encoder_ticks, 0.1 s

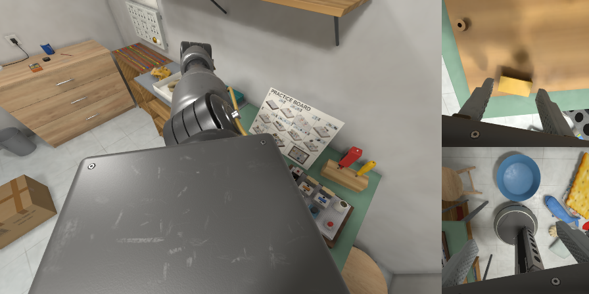R joints 167 61 -135 140 -83 40 -162, 309 -400 544, 0 0 -100, -64 -77 0, 110. L joints 33 86 -131 89 8 -2 -71, 50 654 50, 0 0 -100, 28 -96 0, 60. Torso joints 935. Base. Head 80 52. Camera 63 74 823, 11 60 -79, 98 -17 0
3943,2738,509,3643,1101,2501,202,110,2427,3024,552,3060,2143,2022,1239,60,935,0,0,2048,2957,2642

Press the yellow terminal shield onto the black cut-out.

3946,2739,509,3643,1098,2503,200,110,2354,2997,609,3030,2159,2024,1249,60,934,0,0,2048,2957,2642
